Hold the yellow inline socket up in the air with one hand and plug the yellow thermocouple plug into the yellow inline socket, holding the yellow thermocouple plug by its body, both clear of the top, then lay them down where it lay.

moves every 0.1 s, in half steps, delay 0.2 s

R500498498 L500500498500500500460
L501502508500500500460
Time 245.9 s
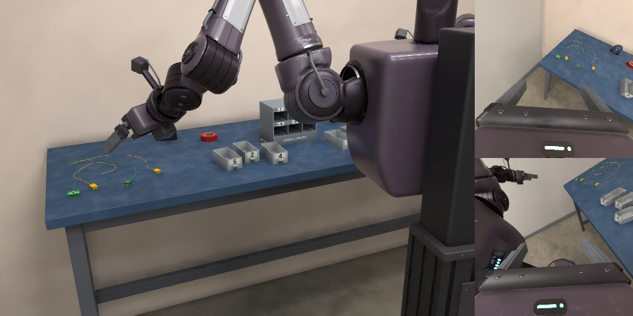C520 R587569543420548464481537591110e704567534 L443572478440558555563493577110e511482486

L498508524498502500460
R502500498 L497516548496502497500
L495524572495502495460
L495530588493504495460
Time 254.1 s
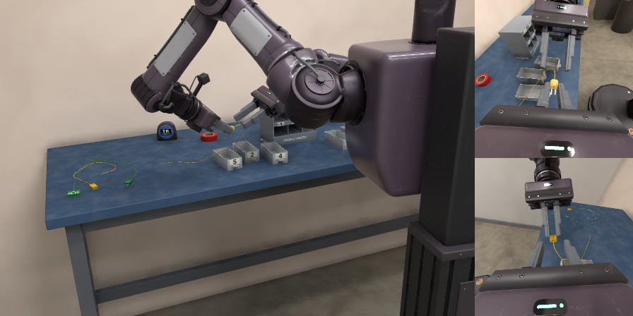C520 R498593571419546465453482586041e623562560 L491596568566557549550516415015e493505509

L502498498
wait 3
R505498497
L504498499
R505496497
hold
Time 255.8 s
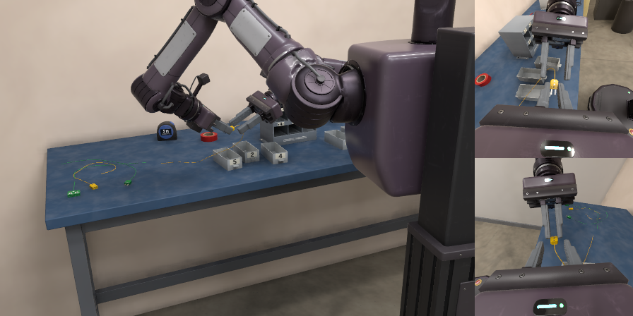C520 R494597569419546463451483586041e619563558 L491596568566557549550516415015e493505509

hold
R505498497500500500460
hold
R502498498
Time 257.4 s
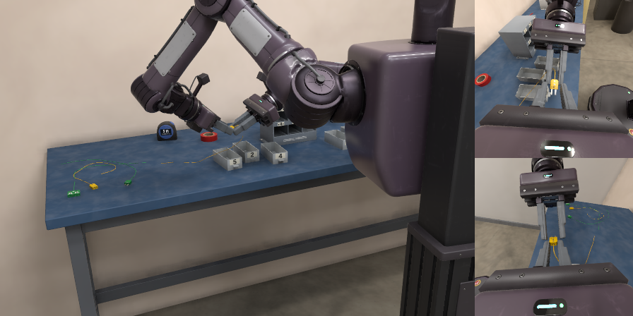C520 R493598569419546463451483586015e617563557 L491596568566556549550516415034e493505509

hold
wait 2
L493492493e484502485
L478488487500498500500e471498465
L454488481498490500500e464502456
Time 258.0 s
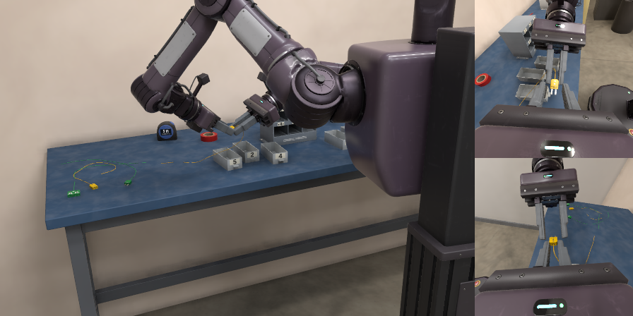C520 R493598569419546463451483586015e617563557 L490596567566556549550516415034e492505508

L434494480494480499500e467506463
R503498496502502498500 L421500484490468499500e476504470
R502498498502504498500 L417504490486458498500e483500477
R502498498505508497500 L415508489486452498500e488500482
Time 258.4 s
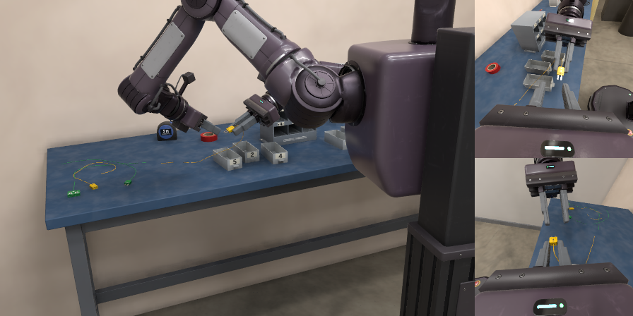C520 R493598569419546464451483586015e617563557 L478595564561558555559513420034e487505501

R503498496507510497500 L415512489486452500500e492500485
R503498494509514495500 L415514489486452498500
R503496494511518494500 L412516491486450498500
R503496496513520492500 L412518491486450498500
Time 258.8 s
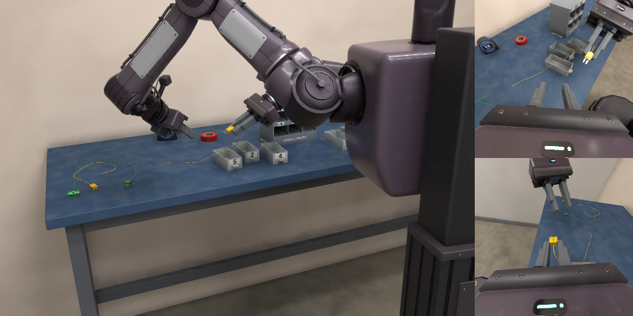C520 R492598569418550471457480588015e619564558 L459597562540563566583504445034e485504496

R503498496514522490500 L412518491486452500500
R505498497516522490500 L413520489484452500500
R505496497516522490500 L415520489484450498500
R503496496515522492500 L415522489486450498500e491512505
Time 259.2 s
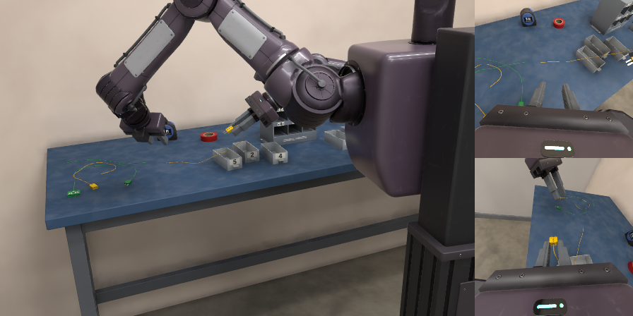C520 R492598568419557489469474592015e622564559 L439602560516570569598498479034e484504495

R503496494515522492500 L415524489486452500500
R503496494514524490500 L417524488486452498500
R505496497514522490500 L417526488486452498500
R505496497513520492500 L417528488484452500500
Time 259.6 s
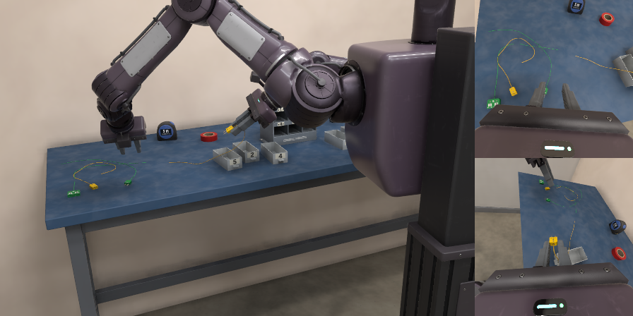C520 R493597568423563510483465592015e622562559 L419607558493578562599496517034e483506496

R505496497513518492500 L421530488484452500500
R505496497511516494500 L429530489486454498500
R505496497507512495500 L439530489488460498500e492552539
R504496499505508497500 L459526492494476501500e496552540
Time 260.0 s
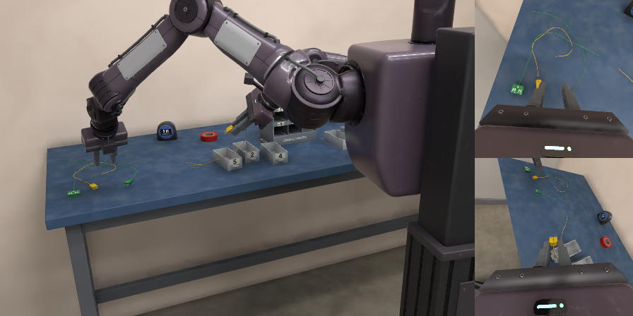C520 R493597567430566529495456589015e617558558 L399615555473585545584498555034e480514502

R502498498505506497500 L480520497498492502500e494544525
L494510497498498500500e494528511
hold
R505498497
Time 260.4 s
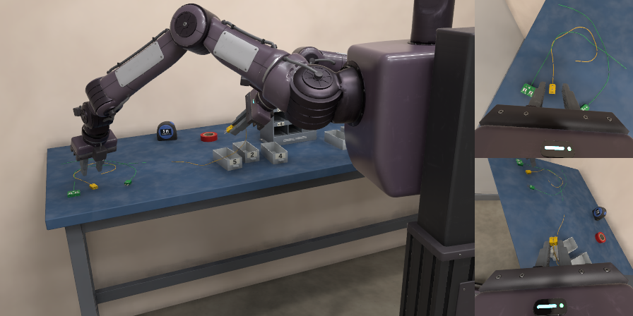C520 R493597567433566534498453588015e614557557 L392620555468587538577500564034e479522508

hold
hold
hold
L502512498e497522510
L502526498e497534518
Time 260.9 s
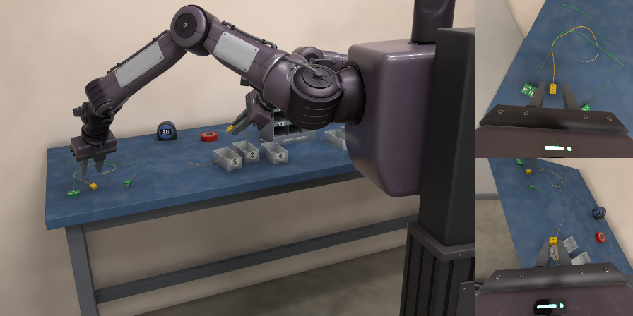C520 R493597567433566534498453588015e615557557 L392620555468587538577500564034e479522508

L502534498e497540520
L504534499e497540518
L504528499502500500500e498536514
L504518499e497530510
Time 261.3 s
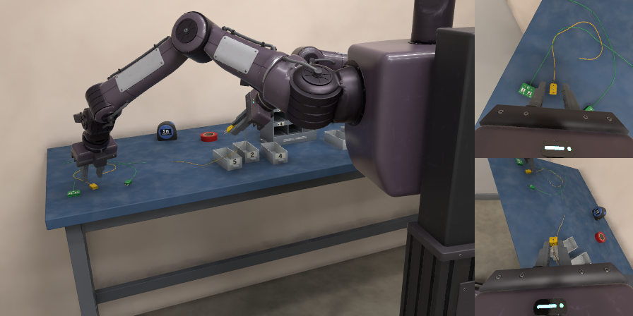C520 R493597567433566534498453588015e614557557 L392625555468587538577500564034e479527511

L504510499e499524508
L502506498e497522506
hold
L502500498
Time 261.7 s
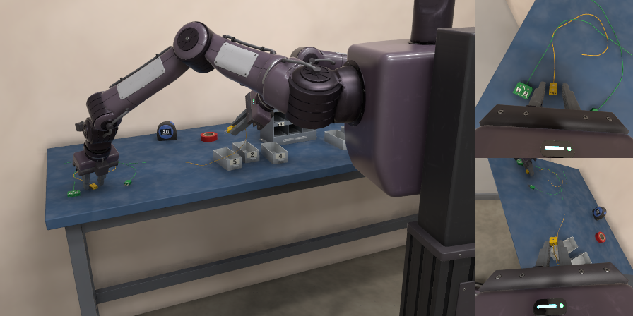C520 R493597567433566534498453588015e615557557 L392631555468586539577500564034e479532514

hold
L502500498500500500466
hold
hold
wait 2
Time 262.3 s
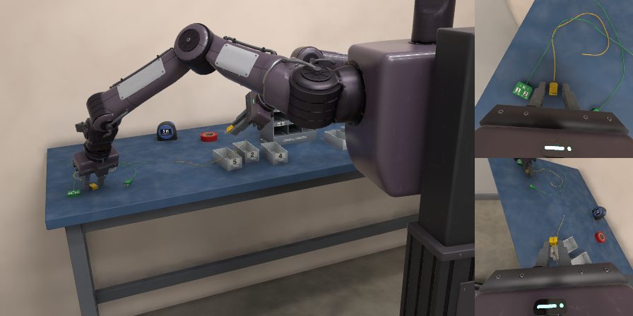C520 R493597567433566534498453588015e614557557 L392631555468586539577500564034e479532514

hold
hold
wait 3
L502490512
L504478527e506510511
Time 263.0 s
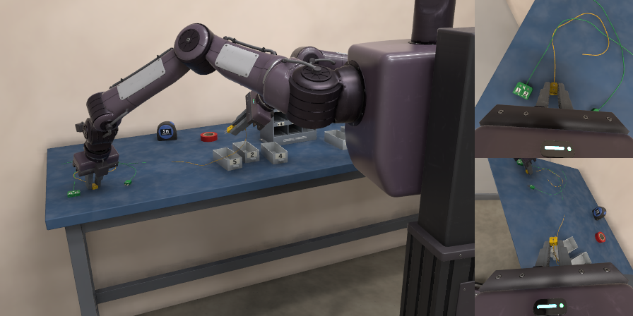C520 R493597567433566534498453588015e614557557 L392631555468586539577500564016e479532514

L518462543501496496500e519508525
L538450554501492490500e526494526
L565446554503484480500e528472518
L587450543504476470500
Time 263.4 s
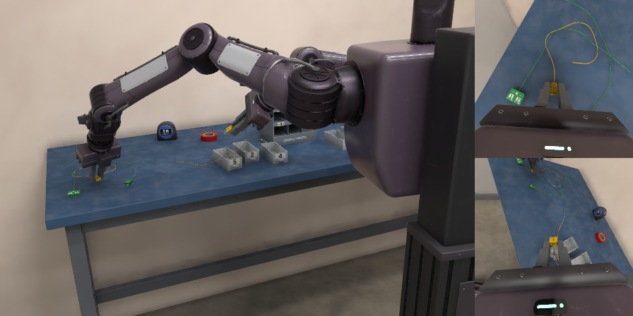C520 R493597567433566534498453588015e614557557 L394625562469587538575498566016e482532517

L601460531505474466500
L608468522505476466500
L611472514505476468500
L614474509505474466500e542460504
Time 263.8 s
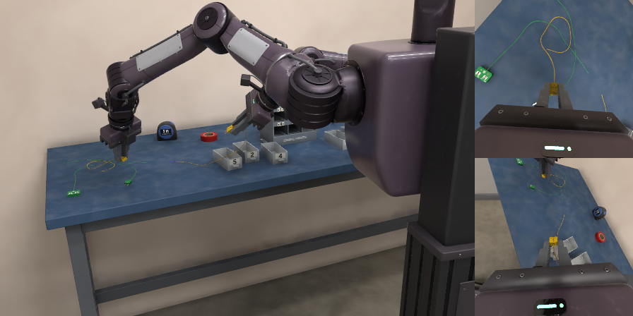C520 R493597567433566534498453588015e614557557 L413616571482591537560480577016e490522520

L613476503507474467500
L613480501507476467500
L614480497505476466500e535464493
L614480495505476466500e541470498
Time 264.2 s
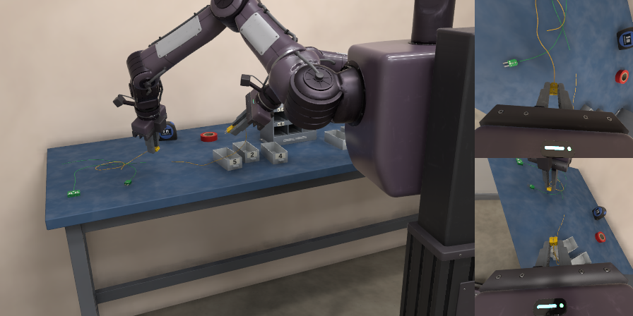C520 R493597567433566534498453588015e614557557 L441610573499591541534462586016e503508519

L612480492505476466500e537470493
L610480492505476468500e543476498
L603480489504482476500e548478501
L591482487502488484500e547478495
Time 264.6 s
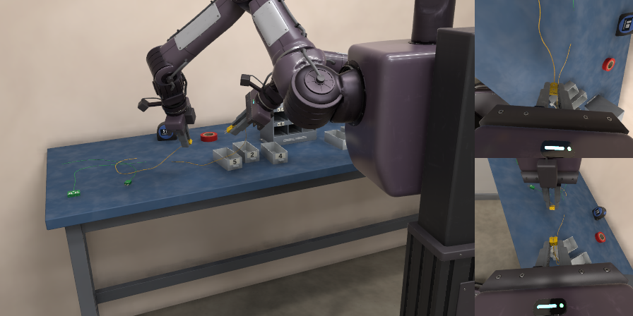C520 R493597567433566534498453588015e614557557 L465606572513588545507454588016e513500518

L569484488e539482494
L548486489e538494504
L532488491e533504511
L521492493e523508509
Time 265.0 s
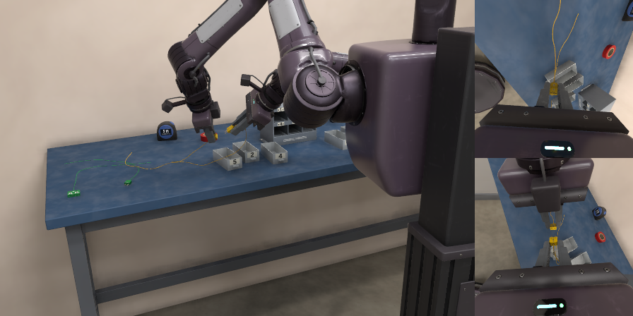C520 R493597567433566534498453588015e614557557 L480603570516587547499452588016e522496517

L510494498e507506507
Le497504506
hold
hold
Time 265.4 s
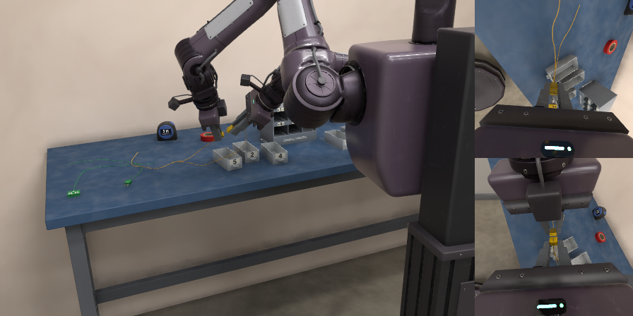C520 R493597567433566534498453588015e614557557 L483602570517587547499453588016e528496518

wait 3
R500500498
R498502500500502500500
R498502500
R498500500
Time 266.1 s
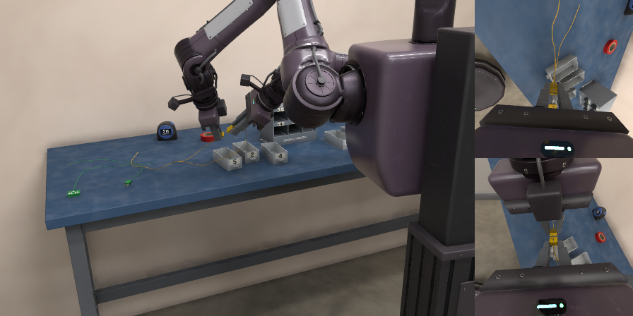C520 R493597567433566534498453588015e614557556 L483602570517587547499453588016e528496519

R500500500
R500500500
R498502500
hold
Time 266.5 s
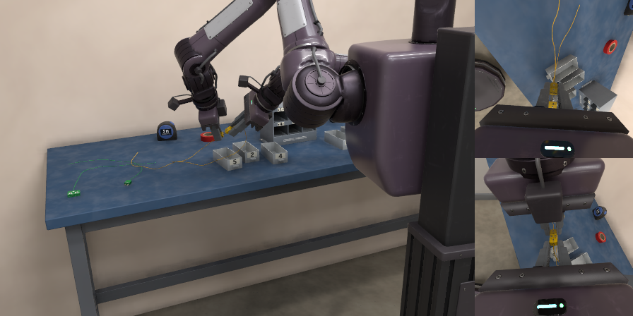C520 R492598567434566534499453588015e613557556 L483602569517587547499453588016e528496518

R500500498
hold
hold
R498500500
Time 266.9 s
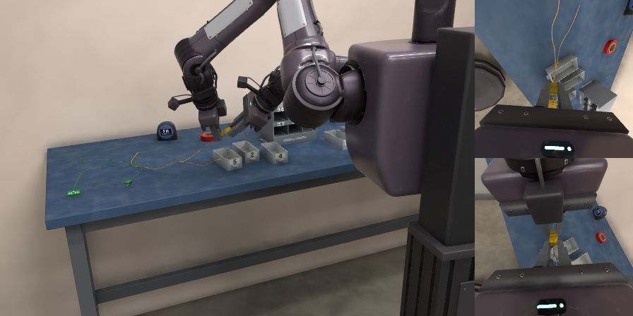C520 R492598568434566535499453588015e613557556 L483602570516587547499453588016e528496519

R496504501
R492506503
R492508503
R492508503
R489508504
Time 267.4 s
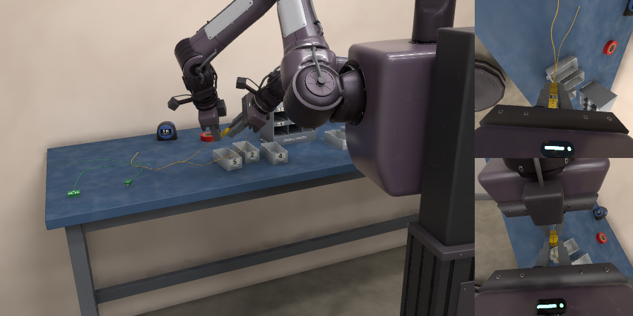C520 R490599568434566534499453588015e611557555 L482602570516587547499453588016e528496519

R489510504
R491508505
L513494496501502496500
R495506503
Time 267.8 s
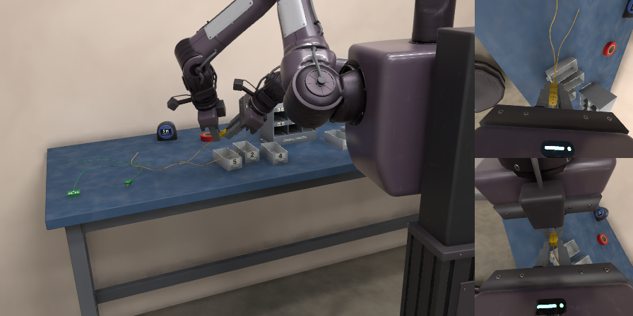C520 R489600569433566534499453588015e610557555 L482602570515587547499453588016e528496519

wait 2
R502502500
R508496497
R508494497
R507494497
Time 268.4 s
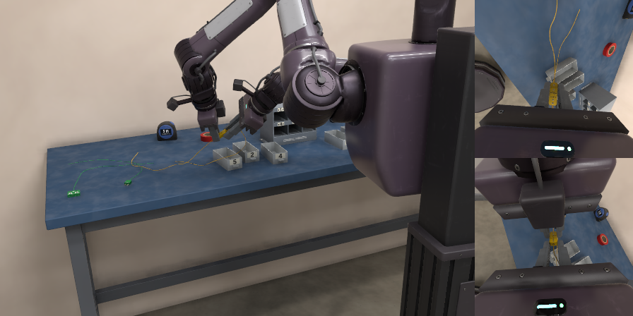C520 R489600569433566534499453588015e610557555 L482602570515587547498453588016e528496519

hold
R504498499
hold
hold
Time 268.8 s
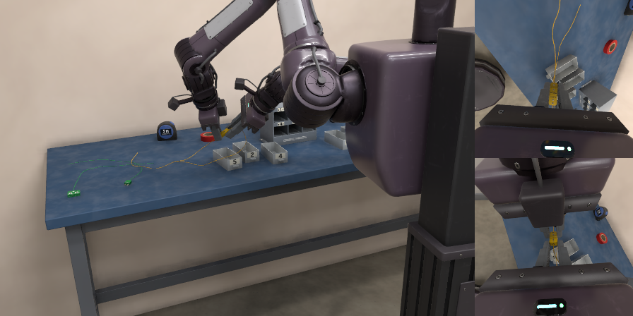C520 R490599568434567535499453588015e611557555 L483602569517587547498453588016e528496518

R502498498502500500521
hold
hold
hold
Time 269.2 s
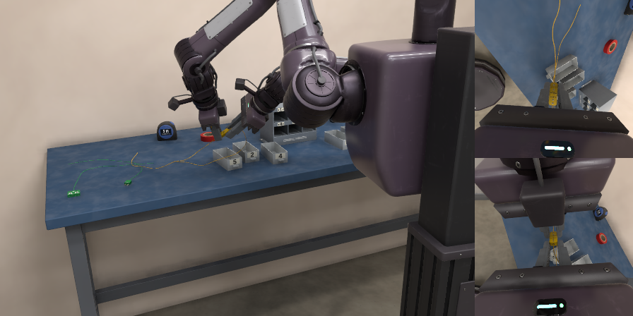C520 R490599568434566535499452588015e611557555 L483602569517587547499452588016e528496518

hold
hold
hold
hold
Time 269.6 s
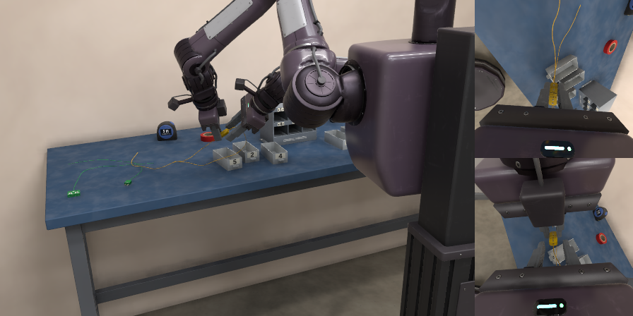C520 R490599568434566535499452588036e611557555 L483602569517587547498453588016e528496518

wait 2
R509488493 L488494498
R520476489 L470488498
R531458484 L442488493499504506500
R539444480e522490513 L417494488498508514500
R546438476 L399500483494514525500
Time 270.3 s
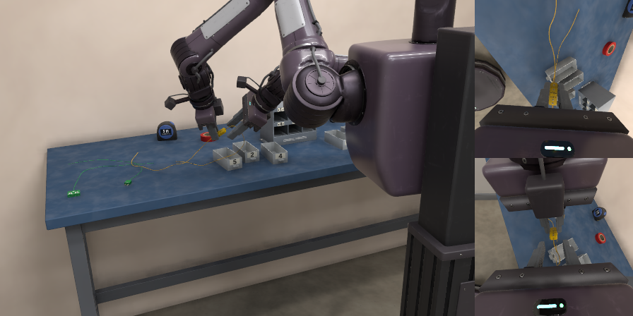C520 R492597567434566535499452588036e613556556 L480601569517587547498453588016e526496518

R546442476 L392504480491518533500
R535454481 L390508480490520537500
R522470489 L390514480490522539500
R511486494 L390518480490522539500
